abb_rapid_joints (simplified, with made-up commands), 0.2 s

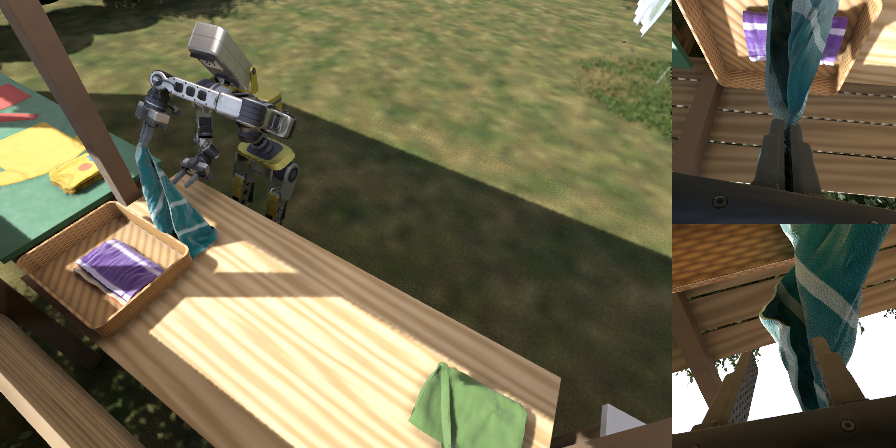R joints -2 19 -50 133 -53 -53 55, 405 -43 969, 98 20 -5, -20 98 0, 48. L joints 130 15 -93 87 91 -83 63, 504 3 1240, 64 -6 -76, 16 99 6, 3. Torso joints 404. Base. Camera 977 999 1936, -58 -31 -75, -53 85 6
T_ROB_R: MoveAbsJ [-2.2,19.3,-50.0,132.7,-52.5,-52.6,54.5], v10, fine, tool0;
T_ROB_R: g_MoveTo 48.3;
T_ROB_L: MoveAbsJ [129.6,15.5,-93.3,87.4,90.7,-83.3,62.6], v10, fine, tool0;
T_ROB_L: g_MoveTo 2.6;
Set_torso [403.9];
Set_base [0.0,0.0,0.0];

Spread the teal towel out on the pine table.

T_ROB_R: MoveAbsJ [-1.1,13.7,-50.1,129.1,-56.1,-55.3,53.9], v150, fine, tool0;
T_ROB_R: g_MoveTo 45.3;
T_ROB_L: MoveAbsJ [129.5,15.4,-93.3,87.3,90.7,-83.4,62.7], v10, fine, tool0;
T_ROB_L: g_MoveTo 3.7;
